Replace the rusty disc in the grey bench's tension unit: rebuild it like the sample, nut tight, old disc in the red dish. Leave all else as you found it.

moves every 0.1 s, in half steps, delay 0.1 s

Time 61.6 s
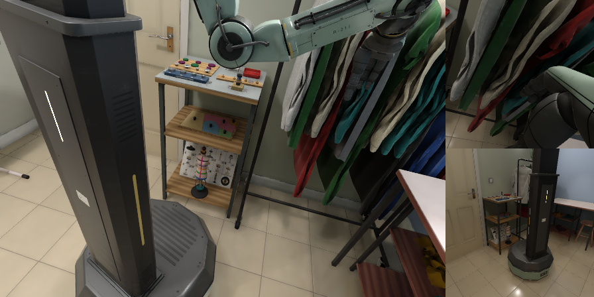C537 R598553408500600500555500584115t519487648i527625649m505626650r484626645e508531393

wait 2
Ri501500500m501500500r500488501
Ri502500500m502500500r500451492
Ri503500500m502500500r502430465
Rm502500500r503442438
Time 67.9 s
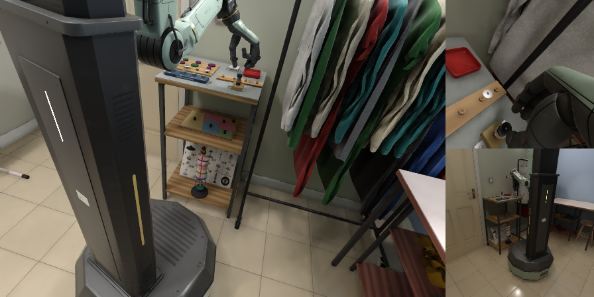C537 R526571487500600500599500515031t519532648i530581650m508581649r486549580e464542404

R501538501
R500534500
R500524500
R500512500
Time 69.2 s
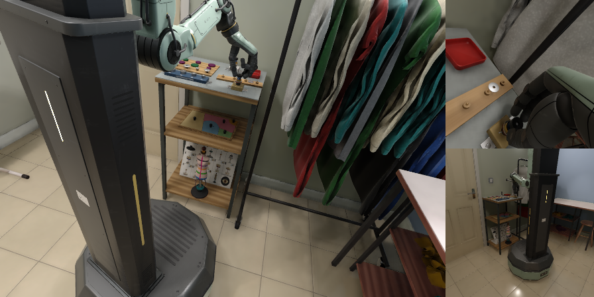C537 R527580488500600500599500515020t520536648i530574650m508575649r486549580e463542403

Ri500495500m500496500
Ri500500499m500496500
Rt500503500i500498499m500499500
Rt501510498i499495498m500497498r500500498
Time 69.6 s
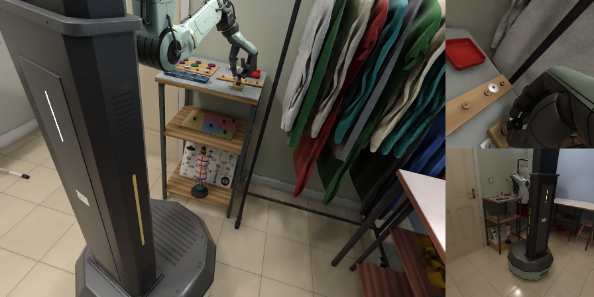C537 R527580488500600500599500515018t520534648i531571650m508571650r486549580e463542403

Rt501511498r500500496
Rt501512497i499494498m500495498
Rt501513497i499493498m499494498r500500496
Rt501514496i499492498m499494497r500500497
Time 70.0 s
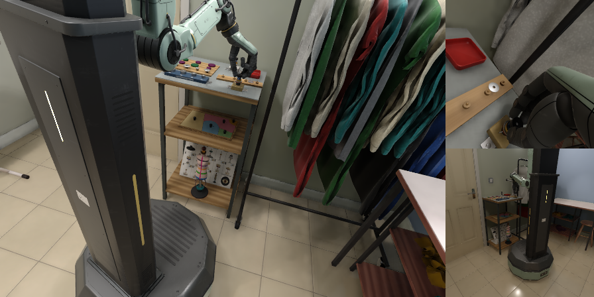C537 R527580488500600500599500515014t520538648i531570650m508571649r486549576e463542403

Rt501515496i498491498m499493497r500500497
Rm500493497r500501497
R500500500500496500500r500501497
R500500500500476500500
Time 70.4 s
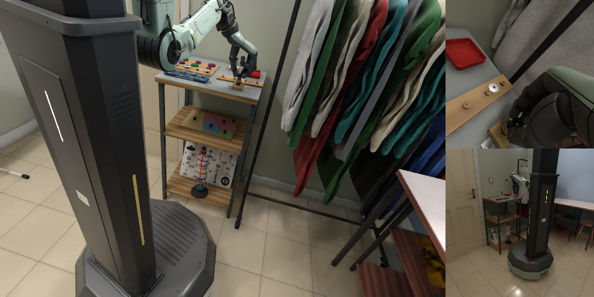C537 R527580488500600500599500516013t520538648i531569650m508571649r486549572e463542403

R500500500500454500500r500501497
R500500500500444500500t501516495
R501500499501442499500t501519494i498490496m500492497r500501498
R501500499501442499500t501522493i498489495m500490496r500501499
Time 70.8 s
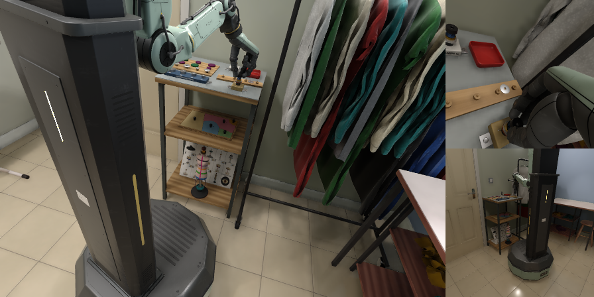C537 R527580488500600499587500548013t520538648i531568650m508570649r486550568e461542398

R501500499500442500500r500501499
R501500499501444501500i498489496
R501500499501444501500
R501500499500444500500
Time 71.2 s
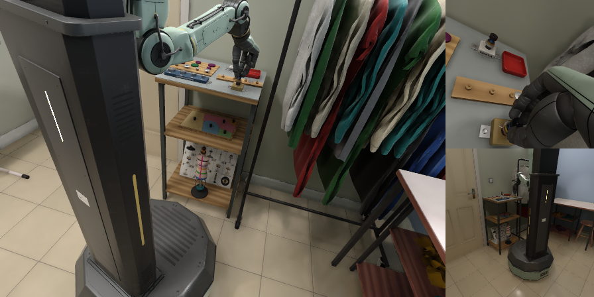C537 R527580488500600500558500581012t520538648i531568650m509570649r486552567e459542396

R501500499500442500500
R503500500500438500500
R503500500499436501500
R503500500499430501500
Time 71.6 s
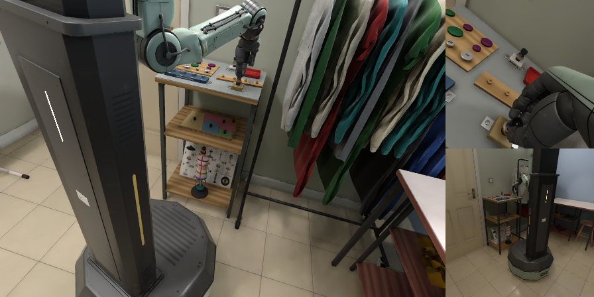C537 R526580488501600500516500599012t520538648i531568650m509570649r486552567e462542401

R503500500499426501500
R503500500499430501500
R503500500499438501500t501520493i498490496m499492496
R503500500500458503500t500509498i499495499m499496499
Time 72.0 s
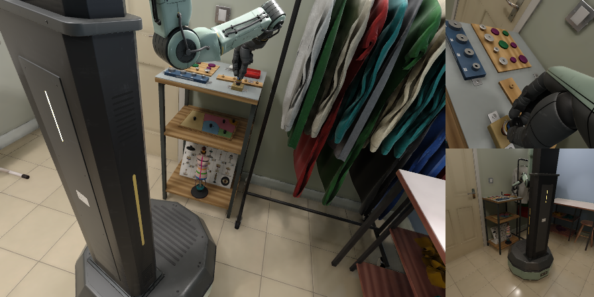C537 R526580488501600500464500593012t520538648i531568650m509570649r486552567e474541410

Rt500499500i499500500m501500500
R501500501i499500500m501501500
R501500501499500499500t499499500i500500499
Ri500500499m500501500
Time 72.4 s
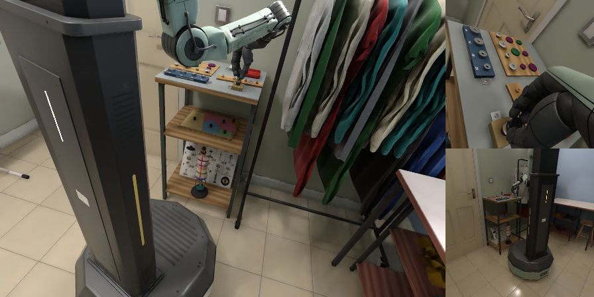C537 R527580488500600501452499588016t520536649i531570650m509572650r486552567e479540413

Rt500499500i500501500m500502500
Rt500495500i499506500m499507500r500499502
Rt499491500i500512500m499510500r500498506
Rt499494500i499512499m499507500r500497508
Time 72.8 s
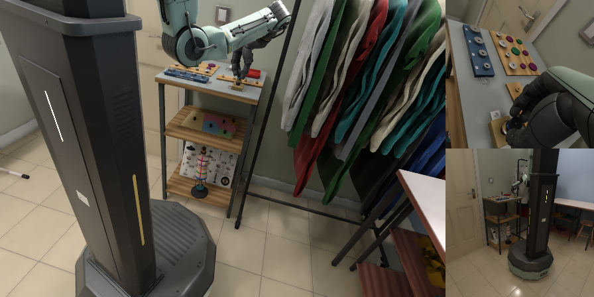C537 R527580488500600500452500588024t520533649i531575650m509577650r486551569e479540413

Rt500499500i500505500r500498508
Rt500502500r500499506
hold
Ri500499500
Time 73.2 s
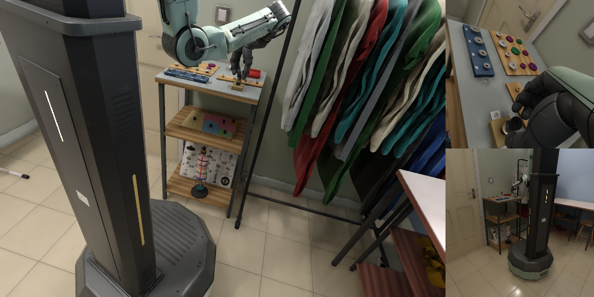C537 R527580488500600500452500588033t520530649i531582650m508582650r486548578e479540413

Rr500500501
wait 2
R493504510
R489506517
R496504516
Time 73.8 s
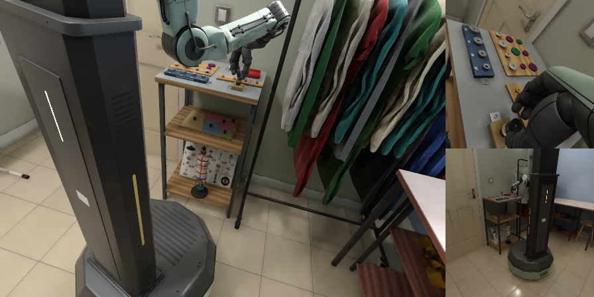C537 R526580489500600500452500588033t519530649i531582650m508582650r486548580e479540413

R506502511
R509502511t500505499
R506500511t500506499
R503500511t500507499
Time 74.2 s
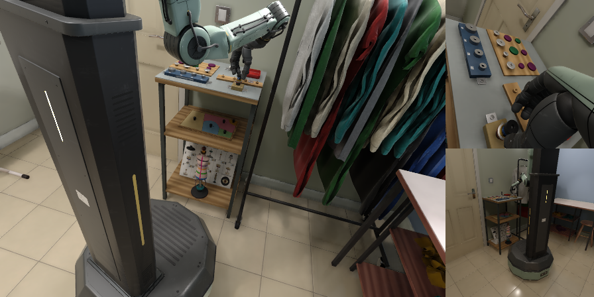C537 R527581491500600500452500588036t520527649i531582650m508582650r486548580e480540415

R502500513
R499500513t501508499
R497500514t502509499
R496500513
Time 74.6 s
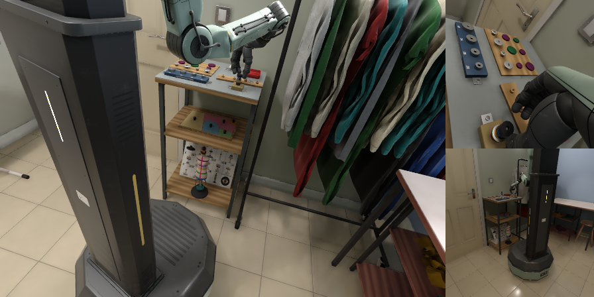C537 R527581494500600500452500588034t517528649i531582650m508582650r486548580e481539416

R493500510t503507499
R490500510t504506499
R489500509t504504499
R489500506t504501499
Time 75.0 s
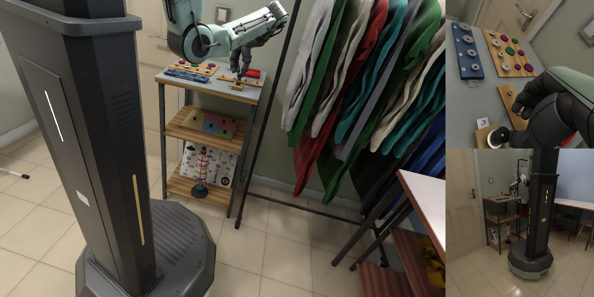C537 R526581496500600500452500588028t518535648i531582650m508582650r486548580e481539417

R487500504
R489500503t504498500
R489502500t503497501
R487502499t503495502
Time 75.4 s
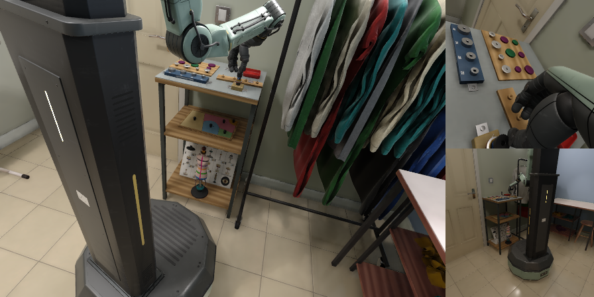C537 R524580498501600500452500588026t520536647i531582650m508582650r486548580e481539417

R486502497t503494502
R487502493t503493502
R489502492
R490502490t503492502
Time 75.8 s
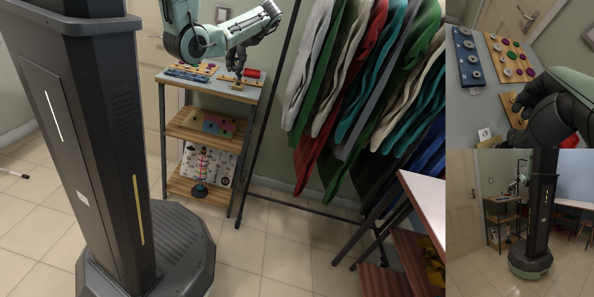C537 R522580497501600500452500588027t520536648i531582650m508582650r486548580e479540416

R491502486t502491502
R494502486t501490501
R497502486t500489501
R500502486
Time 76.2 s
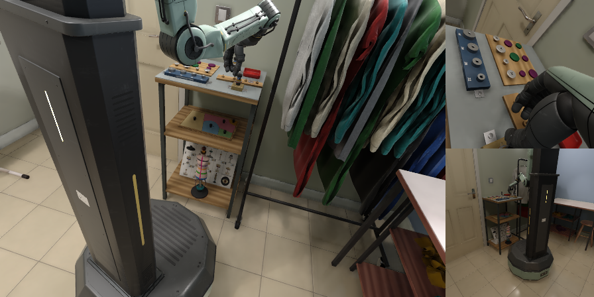C537 R520580496501600500452500588029t523534648i531582650m508582650r486548580e477540414

R501502484t497490501
R503502486t495490501
R504502487t494492501
R508500489t494495500
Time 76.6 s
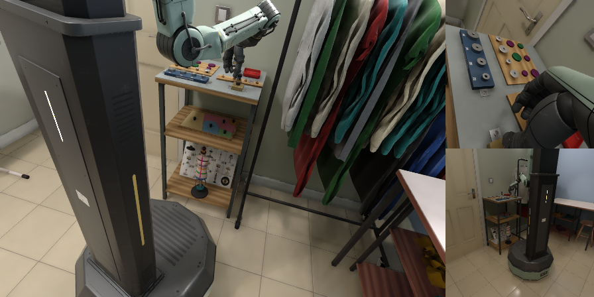C537 R519581493500600500452500588036t523527649i531582650m508582650r486548580e476541413

R510500490t495498500
R510500493t495500500
R510500493t495502500
R511498494t495503499
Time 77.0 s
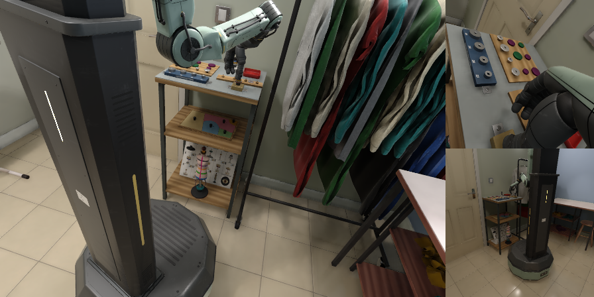C537 R521581490500600500452500588038t520525650i531582650m508582650r486548580e475541412

R514498497t496504499
R516500498t496504499
R514500500t496505499
R514498503t496506499
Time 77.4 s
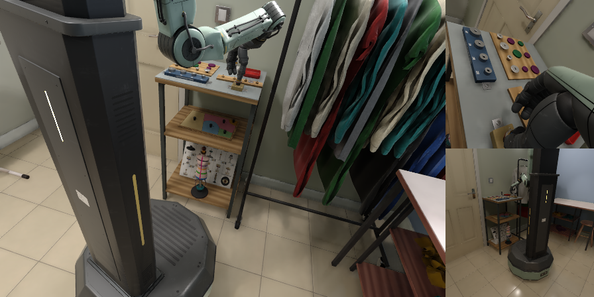C537 R523581489500600500452500588037t519526649i531582650m508582650r486548580e477541412

R513498504t496506499
R511500508t497507499
R510500510t498508499
R509498511t500508499
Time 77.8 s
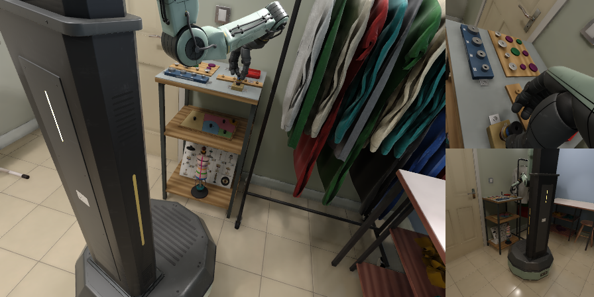C537 R526581490500600500452500588036t517527649i531582650m508582650r486548580e478540414

R506498511t501509499
R504500513
R502500513t503508498
R500500511t504508498
